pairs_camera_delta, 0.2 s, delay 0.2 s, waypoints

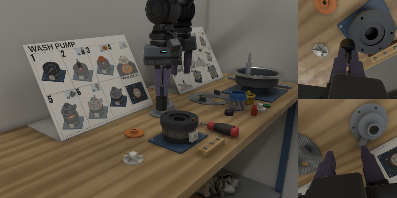R 114 -103 1043, 0 95 31, -89 14 -44, 46. L 34 -23 776, 0 95 31, 100 -2 7, 9. Base. Camera 374, 0 -95 -31

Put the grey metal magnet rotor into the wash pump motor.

R: position x=+0 y=+0 z=+0 rotation rx=+0.0 ry=+0.0 rz=+0.1 | L: position x=+51 y=+12 z=+32 rotation rx=+0.1 ry=+0.1 rz=-0.1 grip=-9 | base forward=+0 left=+0 turn_left=+0.0
